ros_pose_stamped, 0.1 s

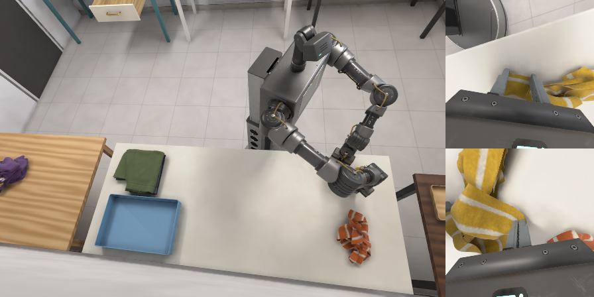R 564 -159 844, 2 7 -100, 94 -33 0, 2. L 423 -48 817, 0 -5 -100, 100 -2 0, 44. Base. Camera 307 -789 2270, -33 29 -90, 82 55 -12
right_pose: {position: {x: 0.5639, y: -0.1590, z: 0.8442}, orientation: {x: -0.816, y: -0.578, z: -0.029, w: 0.021}}
right_gripper: {position: 0.0016}
left_pose: {position: {x: 0.4226, y: -0.0479, z: 0.8169}, orientation: {x: 0.714, y: 0.699, z: -0.018, w: 0.018}}
left_gripper: {position: 0.0435}
base: {forward: 0.0000, left: 0.0000, turn_left: 0.000}

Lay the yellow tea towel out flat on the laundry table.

right_gripper: {position: 0.0000}
left_pose: {position: {x: 0.4228, y: -0.0489, z: 0.8157}, orientation: {x: 0.714, y: 0.699, z: -0.018, w: 0.018}}
base: {forward: 0.0001, left: 0.0000, turn_left: 0.000}
